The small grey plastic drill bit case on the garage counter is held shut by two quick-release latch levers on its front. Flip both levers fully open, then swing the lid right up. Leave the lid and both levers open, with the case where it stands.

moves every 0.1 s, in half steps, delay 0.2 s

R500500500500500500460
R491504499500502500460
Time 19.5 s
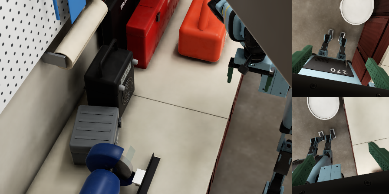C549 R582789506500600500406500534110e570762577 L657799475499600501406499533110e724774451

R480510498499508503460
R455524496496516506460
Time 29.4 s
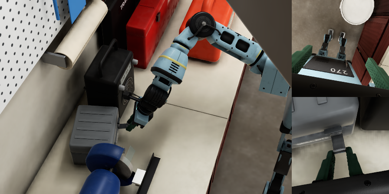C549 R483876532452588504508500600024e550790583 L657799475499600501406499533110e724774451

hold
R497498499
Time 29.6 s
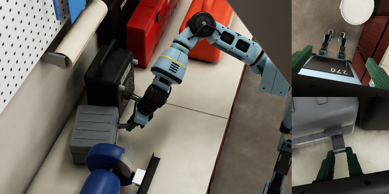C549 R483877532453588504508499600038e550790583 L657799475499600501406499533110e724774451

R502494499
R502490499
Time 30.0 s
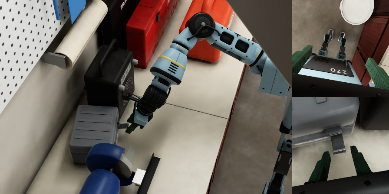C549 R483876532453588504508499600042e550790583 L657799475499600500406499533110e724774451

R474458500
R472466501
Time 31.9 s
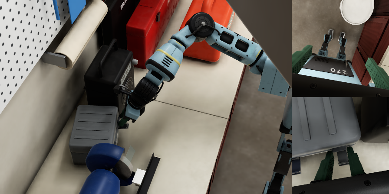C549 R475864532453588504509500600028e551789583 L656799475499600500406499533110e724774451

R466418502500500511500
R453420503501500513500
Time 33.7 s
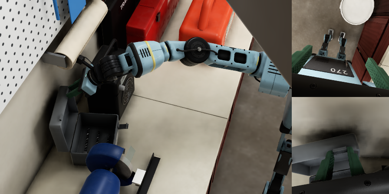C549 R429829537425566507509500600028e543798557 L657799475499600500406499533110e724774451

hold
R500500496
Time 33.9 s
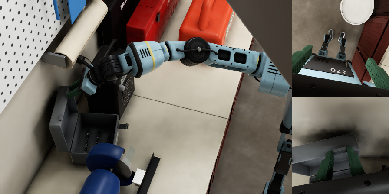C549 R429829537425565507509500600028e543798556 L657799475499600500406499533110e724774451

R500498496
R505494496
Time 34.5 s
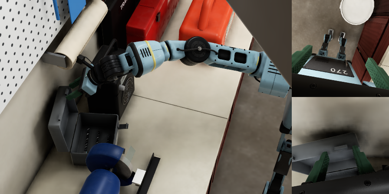C549 R430827536425565507509499600059e544795560 L657799475499600501406499533110e724774451

R564476497e534442553
R573476497e537448556
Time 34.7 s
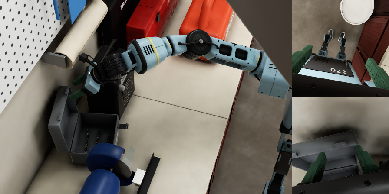C549 R435825535425565507509500600059e547789566 L656799475499600501406499533110e724774451

R584478497e538454558
R583482495
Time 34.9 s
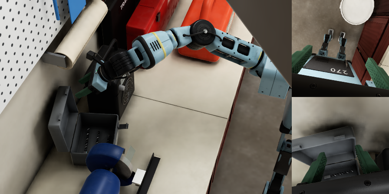C549 R443822535424565507509500600059e551783573 L657799475499600501406499533110e724774451

R566488496
R540494498501502497500
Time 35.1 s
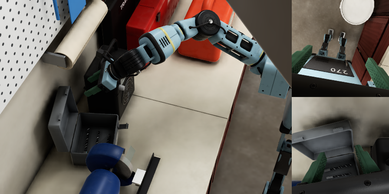C549 R452819534424565506508500600059e556778579 L657799475499600501406499533110e724774451

R516498497
hold
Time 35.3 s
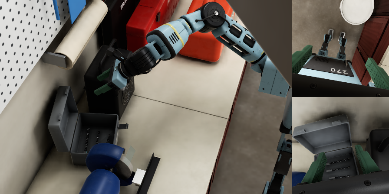C549 R458818534424565506509500600059e559775581 L657799475499600501406499533110e724774451

hold
hold
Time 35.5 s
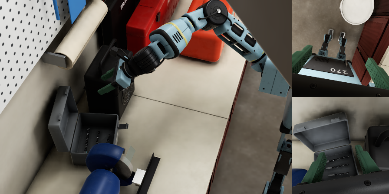C549 R460818534425566507509500600059e559775581 L657799475499600501406499533110e724774451

hold
hold
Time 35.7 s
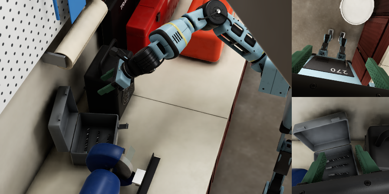C549 R459818534425566507509500600059e559775581 L656799475499600501406499533110e724774451

hold
hold
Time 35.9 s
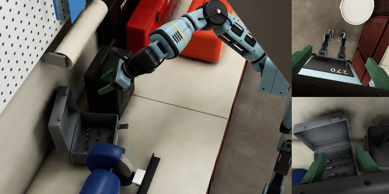C549 R460818534425566507509500600059e559775580 L657799475499600500406499533110e724774451

hold
hold
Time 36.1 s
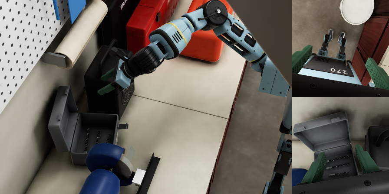C549 R459818534425566507509500600059e559775581 L657799475499600500406499533110e724774451

hold
hold
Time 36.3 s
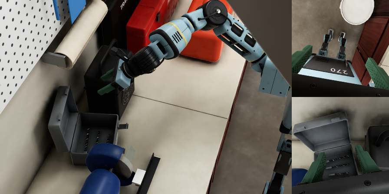C549 R459818534425566507509500600059e559775580 L657799475499600500406499533110e724774451

hold
hold
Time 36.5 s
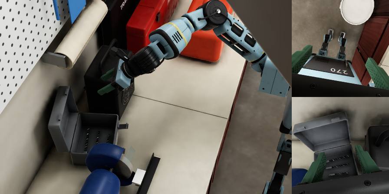C549 R459818534425566507509500600059e559775580 L657799475499600500406499533110e724774451

done
